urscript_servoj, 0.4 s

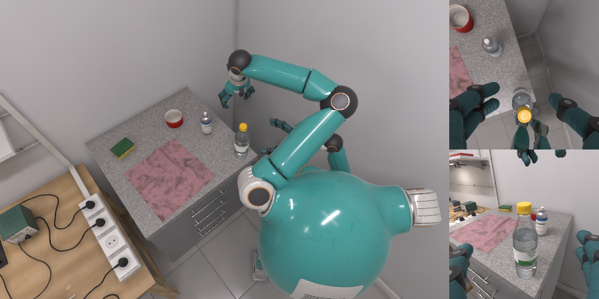R joints 35 -1 -32 130 40 -73 79, 319 178 1063, 21 95 -24, 98 -21 2, 126, tips 0 -75 146, 12 74 147, -12 74 146. L joints 156 -9 118 118 64 81 -136, 393 319 1177, 25 5 -97, 41 -91 6, 62, tips 0 40 146, 12 -39 146, -12 -39 147. Torso joints 472. Camera -299 286 1925, 53 6 -85, 10 -99 -1
servoj([0.6183, -0.0256, -0.5618, 2.2663, 0.7040, -1.2706, 1.3815]) # right
rq_move(0) # right
set_thumb([0.000, -0.075, 0.146]) # right
set_index([0.012, 0.074, 0.147]) # right
set_middle([-0.012, 0.074, 0.146]) # right
servoj([2.7168, -0.1599, 2.0653, 2.0565, 1.1220, 1.4089, -2.3691]) # left
rq_move(130) # left
set_thumb([0.000, 0.040, 0.146]) # left
set_index([0.012, -0.039, 0.146]) # left
set_middle([-0.012, -0.039, 0.147]) # left
set_torso([0.472])

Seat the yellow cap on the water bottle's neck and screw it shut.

servoj([0.6230, -0.0265, -0.5582, 2.2686, 0.7077, -1.2760, 1.3852]) # right
set_thumb([0.000, -0.076, 0.146]) # right
servoj([2.7173, -0.1598, 2.0648, 2.0552, 1.1206, 1.4098, -2.3678]) # left
set_index([0.012, -0.038, 0.146]) # left
